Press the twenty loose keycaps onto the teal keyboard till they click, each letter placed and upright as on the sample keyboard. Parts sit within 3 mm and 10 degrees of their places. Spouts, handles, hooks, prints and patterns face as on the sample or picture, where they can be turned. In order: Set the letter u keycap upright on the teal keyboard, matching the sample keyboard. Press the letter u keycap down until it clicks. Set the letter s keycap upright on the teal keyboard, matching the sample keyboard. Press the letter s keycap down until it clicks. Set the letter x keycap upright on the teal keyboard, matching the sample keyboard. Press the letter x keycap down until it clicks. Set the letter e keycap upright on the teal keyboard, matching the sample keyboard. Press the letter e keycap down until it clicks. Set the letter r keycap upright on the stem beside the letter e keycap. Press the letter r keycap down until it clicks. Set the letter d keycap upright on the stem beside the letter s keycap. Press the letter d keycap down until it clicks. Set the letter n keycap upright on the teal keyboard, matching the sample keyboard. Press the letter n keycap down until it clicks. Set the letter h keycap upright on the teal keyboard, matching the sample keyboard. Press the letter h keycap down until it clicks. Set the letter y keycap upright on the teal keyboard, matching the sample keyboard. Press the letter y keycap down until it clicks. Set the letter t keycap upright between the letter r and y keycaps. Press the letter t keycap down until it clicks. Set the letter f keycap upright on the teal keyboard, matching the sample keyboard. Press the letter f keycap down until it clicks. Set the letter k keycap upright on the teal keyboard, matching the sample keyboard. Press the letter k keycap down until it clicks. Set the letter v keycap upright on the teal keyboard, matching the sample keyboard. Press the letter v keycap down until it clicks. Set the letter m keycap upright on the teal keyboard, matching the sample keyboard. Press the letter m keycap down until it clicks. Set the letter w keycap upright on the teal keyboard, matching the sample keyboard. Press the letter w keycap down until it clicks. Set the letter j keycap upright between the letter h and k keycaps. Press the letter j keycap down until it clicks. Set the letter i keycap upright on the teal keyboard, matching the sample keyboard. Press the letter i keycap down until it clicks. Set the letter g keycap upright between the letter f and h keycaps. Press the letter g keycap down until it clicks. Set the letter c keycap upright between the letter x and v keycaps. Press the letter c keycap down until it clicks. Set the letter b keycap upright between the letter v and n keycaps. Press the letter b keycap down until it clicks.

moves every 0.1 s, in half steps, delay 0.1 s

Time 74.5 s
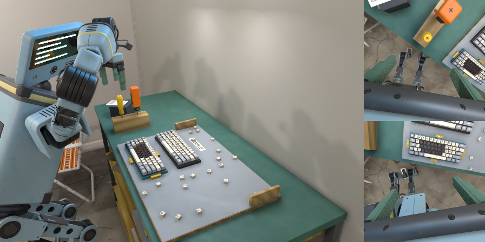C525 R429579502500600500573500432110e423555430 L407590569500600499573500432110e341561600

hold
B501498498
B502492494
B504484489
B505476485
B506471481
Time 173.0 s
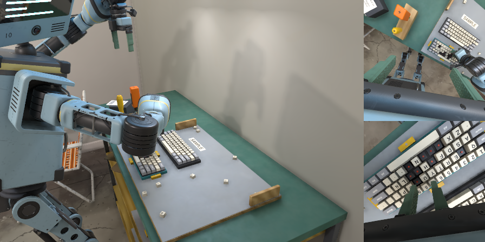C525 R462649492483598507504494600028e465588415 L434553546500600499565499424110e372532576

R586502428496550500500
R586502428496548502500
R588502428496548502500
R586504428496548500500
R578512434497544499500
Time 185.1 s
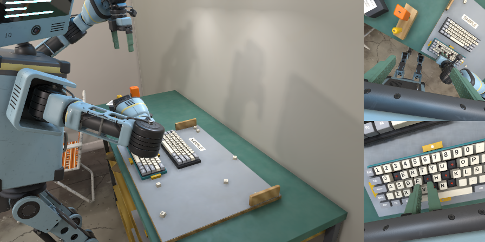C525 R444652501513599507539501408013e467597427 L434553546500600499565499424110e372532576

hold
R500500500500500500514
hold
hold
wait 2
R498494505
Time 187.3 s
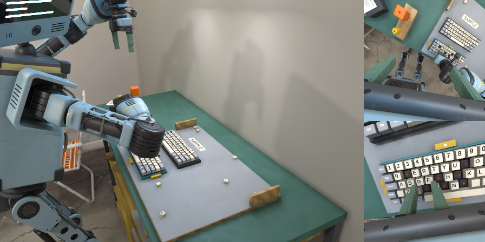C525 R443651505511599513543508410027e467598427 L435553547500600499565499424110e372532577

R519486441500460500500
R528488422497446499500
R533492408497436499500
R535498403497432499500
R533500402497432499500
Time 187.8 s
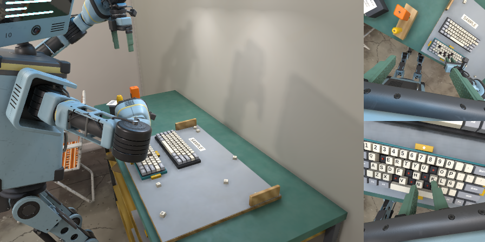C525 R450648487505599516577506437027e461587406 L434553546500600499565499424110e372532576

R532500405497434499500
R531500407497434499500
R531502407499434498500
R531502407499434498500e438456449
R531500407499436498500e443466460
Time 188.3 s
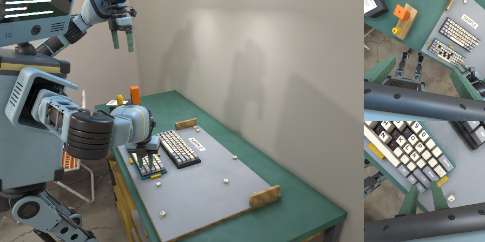C525 R458648460497599516600504493027e443570384 L434553546500600499565499424110e372532576

R531500407499436498500
R530500405501436497500
R531502403502434499500
R533500402502432499500
R534504399501432497500e470490487
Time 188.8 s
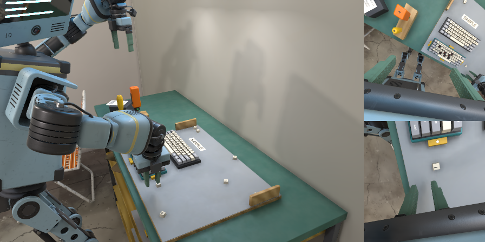C525 R466648434491599513586502551027e429561375 L434553546500600499565499424110e372532576

R533514402501434497500e480500489
R529524413502442499500
R522532437502458499500
R513536461500472500500
R506528484
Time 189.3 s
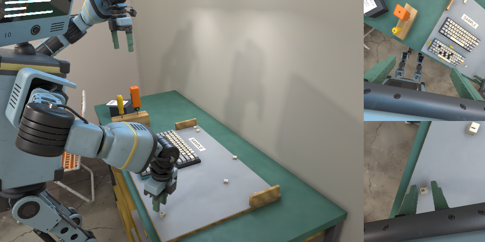C525 R474654411486599508549500587027e425560374 L434553546500600499565499424110e372532577

R501516497499496498500
R500508500
R500502500
hold
hold
R500500500500500500482
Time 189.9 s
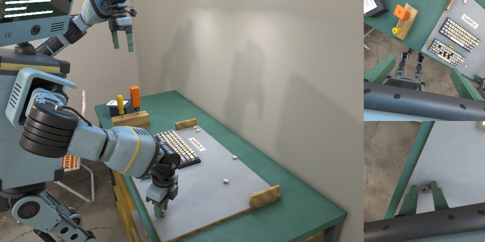C525 R474657411487599507548500588027e426561374 L434553546500600499565499424110e372532576

hold
hold
hold
R499498507500506500500
R494490520500516500496
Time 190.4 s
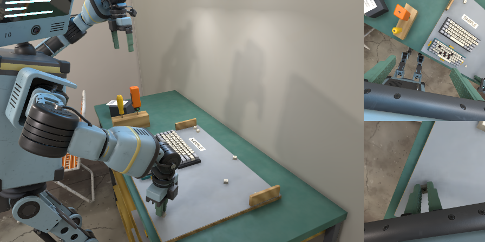C525 R474657411487599507548500588014e426561374 L434553546500600499565499424110e372532576

R486480541500532500504
R479470566498552501500
R473464582498566501500
R471468587500570500500e500502500
R473472587500572500500
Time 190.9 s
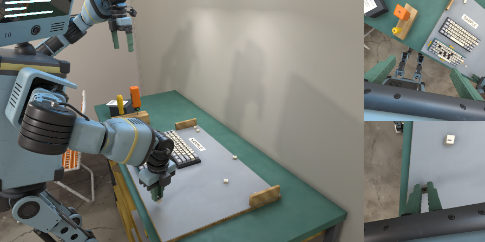C525 R469650427491599512581500559013e425559374 L434553546500600499565499424110e372532576

R476478583500570500500
R477486581500568500500
R477494581501568502500
R476496579501568502500
R477498576500566500500
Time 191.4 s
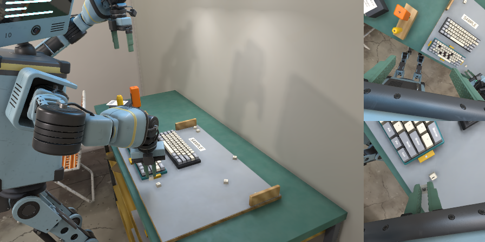C525 R463645448499599515600500505013e432562377 L434553546500600499565499424110e372532576

R477500576500566500500
R475500577500568500500
R475500577502568499500
R477502576502568499500
R475506577500570500500
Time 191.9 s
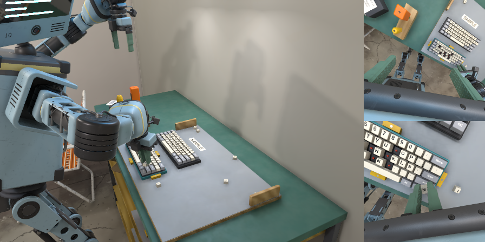C525 R456646471509599513580501441013e451577391 L434553546500600499565499424110e372532576

R472512580500572500500e568564599
R476514568502560499500
R484512547502542499500
R490508522500524500500
R496504506
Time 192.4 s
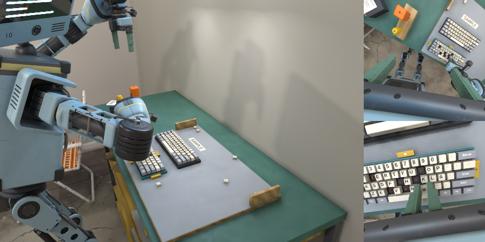C525 R450649488514599507540501408013e463589411 L434553547500600499565499424110e372532576

R500502500500502500500
hold
hold
R498504501
R496512502500498500500
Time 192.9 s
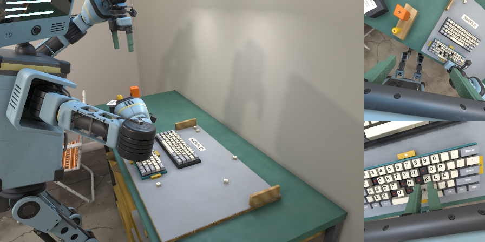C525 R450649488514599506538501408013e463590411 L434553546500600499565499424110e372532576

R498516501
R500514500
R500510500
hold
hold
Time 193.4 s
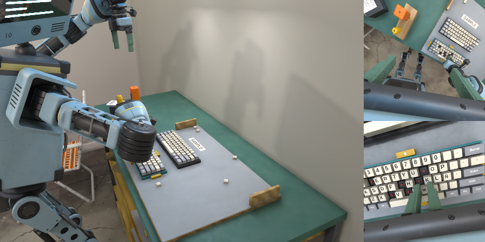C525 R450652488514599506539501408013e463591412 L434553546500600499565499424110e372532576

R500502500500500500514
R500500500
hold
R501500502
hold
hold
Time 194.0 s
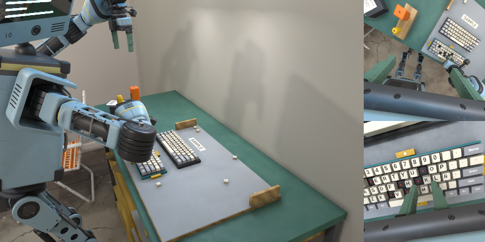C525 R450652488514599506539500408027e463591412 L434553546500600499565499424110e372532577

hold
R498496505503498501500
R495492513505498502500
R492492521509498505500
R488498527511498506500
R491510519509500505500
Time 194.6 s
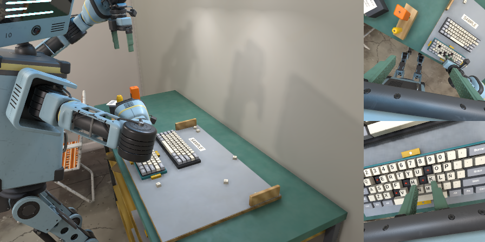C525 R449651491512599510540505409027e463591412 L434553546500600499565499424110e372532576

R499522507
R500528500
R501538497
R501538497
hold
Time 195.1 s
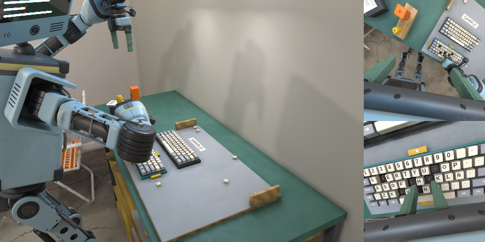C525 R448652493511598514540508409027e463592413 L434553546500600499565499424110e372532577

hold
hold
R502516499503500503496
R503498503
R513490514503498501500
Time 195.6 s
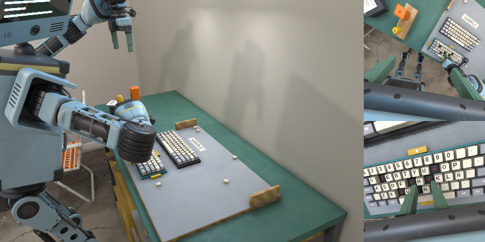C525 R448652493511599513540508409026e463592413 L434553546500600499565499424110e372533577

R527486530
R546486545500496500500e514496535
R566488560499494498500e518498551
R584492574497492497500e521504565
R591498582497492497500e519508577
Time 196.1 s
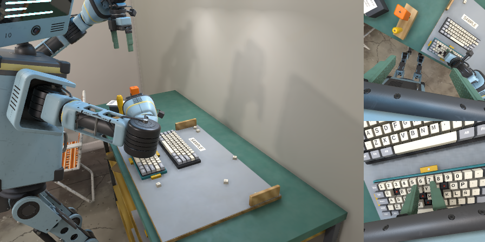C525 R461649505511599513544507410023e467593424 L434553546500600499565499424110e372532576

R595500589499492498500e517506582
R597502590499492498500
R597500588497492497500
R596498586497492497500
R592500584498492496500
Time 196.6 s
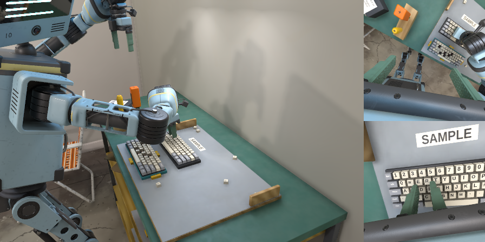C525 R485649526511599511550505413023e471594444 L434553546500600499565499424110e372532576

R585502578498494496500
R576506571498494496500e486488596
R566514560498494496500e481488590
R558522551500496496500e473494587
R545530541501496497500e469500577
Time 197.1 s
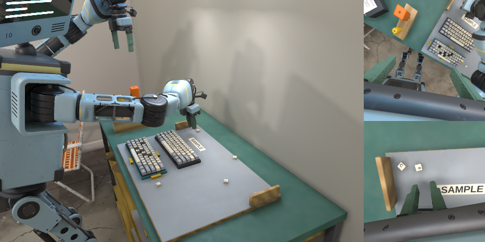C525 R507651545512599510555502417023e468592471 L434553546500600499565499424110e372532576

R530532528
R514532511
R503520503499500498500
hold
hold
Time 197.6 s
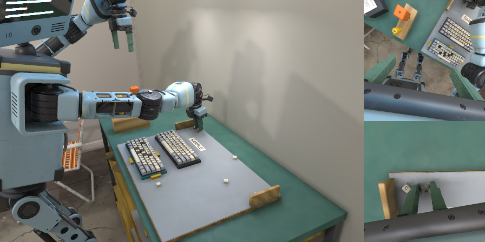C525 R514658551513599510557501418023e462593485 L434553546500600499565499424110e372532576

hold
hold
R502504499500500500486
hold
R500504500
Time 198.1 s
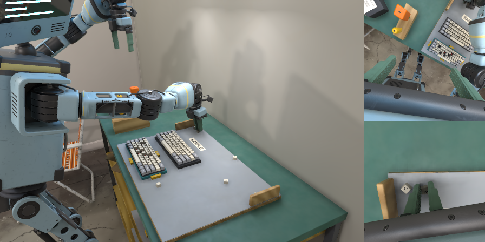C525 R514658551513599510557501418014e462593485 L434553546500600499565499424110e372532576

R498502501500498500500
R489496496500486500500
R475488489500470500500
R459474481500452500500
R443466475500434500500
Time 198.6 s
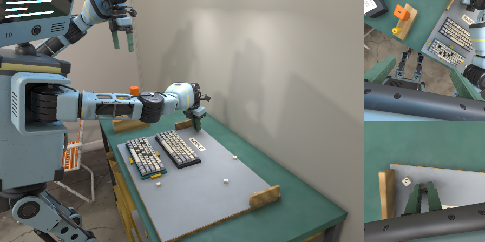C525 R511656550512599512569501428014e464593480 L434553546500600499565499424110e372532577

R429464468498416501500
R415464462498400501500e523488424
R408470456498392501500e518486428
R409482453498392501500e511492440
R407492454499390503500e507498451
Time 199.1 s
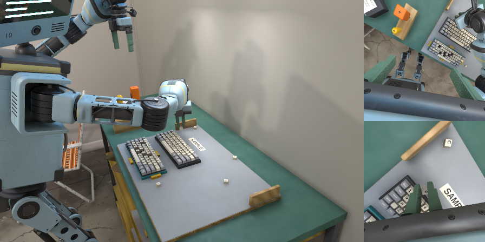C525 R486647539498599517599499517014e471591456 L434553546500600499565499424110e372532576

R408500451497390503500e503500459
R409502449496392502500e502500466
R411500448498390501500e500498471
R413502449498390501500e499498478
R413500449498390501500e499498483
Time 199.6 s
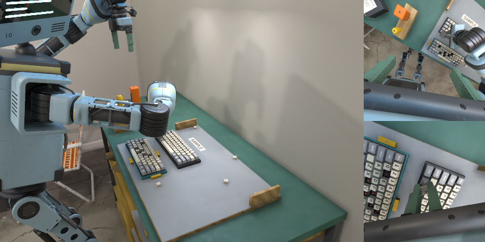C525 R464646527486599508546499589014e471591448 L434553546500600499565499424110e372532576

R421506452499400503500e500502489
R435512457499412503500e499504494
R453514469498436501500
R469512479500456500500
R482510488500476500500
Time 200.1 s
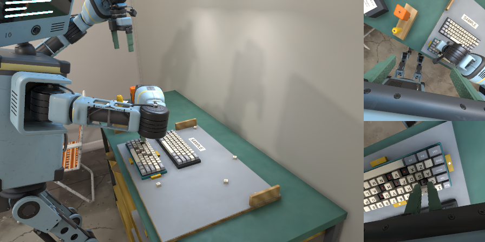C525 R446648517485599495469500595014e471591445 L434553546500600499565499424110e372532576

hold
hold
hold
R501506502
R501512502500502500500
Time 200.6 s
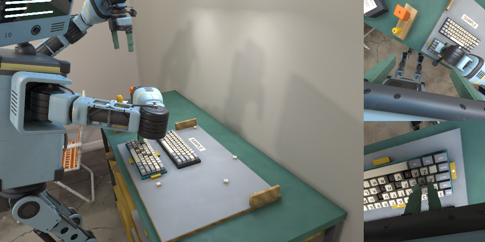C525 R445650516485599494463500593014e471592445 L434553546500600499565499424110e372532576

R501516502
R501512502
R500506500
R500502500
hold
hold
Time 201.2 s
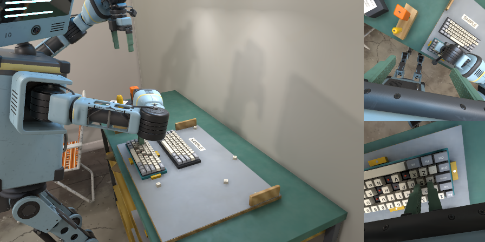C525 R445652516485599494464500593014e471593445 L434553546500600499565499424110e372532576

hold
R500502500500500500514
hold
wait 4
R498496505503502501500
R495494513505502502500
